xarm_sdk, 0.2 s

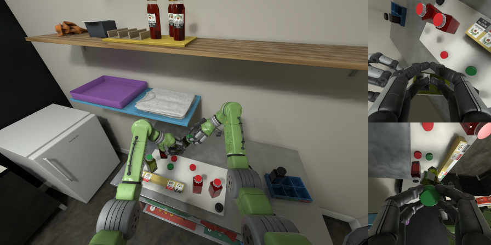R 626 -57 290, 1 70 -71, -100 8 6, 21, tips 19 -18 146, 18 19 146, -18 20 146, -18 -20 146. L 579 3 250, 16 -62 -77, -22 74 -64, 0, tips 19 6 146, 18 -7 146, -18 -6 146, -18 7 147. Base. Camera 120 -3 830, 76 -2 -65, -3 -100 0
right.set_servo_cartesian([626.5, -57.4, 289.9, 175.2, 44.4, -97.8])
right.set_gripper_position(140)
right.move_thumb(18.6, -17.8, 145.8)
right.move_index(18.4, 19.0, 145.8)
right.move_middle(-18.4, 20.4, 146.1)
right.move_ring(-18.4, -19.5, 145.8)
left.set_servo_cartesian([579.1, 3.4, 250.4, -140.5, -1.0, -164.4])
left.set_gripper_position(0)
left.move_thumb(18.5, 5.8, 146.3)
left.move_index(18.4, -7.2, 146.2)
left.move_middle(-18.4, -6.0, 146.2)
left.move_ring(-18.4, 6.9, 146.7)
base.move(0.0, 0.0, 0.0)

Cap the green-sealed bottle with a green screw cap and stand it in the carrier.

right.set_servo_cartesian([625.8, -56.6, 290.9, 175.0, 44.7, -97.9])
right.set_gripper_position(40)
right.move_thumb(17.2, -3.5, 140.6)
right.move_index(20.4, -2.1, 137.6)
right.move_middle(-16.4, -4.6, 135.0)
right.move_ring(-16.4, 4.5, 135.7)
left.set_servo_cartesian([582.4, 2.4, 249.0, -142.1, -1.5, -163.2])
left.move_thumb(18.5, 3.7, 145.1)
left.move_index(18.4, -3.0, 144.5)
left.move_middle(-18.4, -1.8, 144.9)
left.move_ring(-18.4, 2.2, 144.8)
base.move(0.1, 0.0, 0.0)
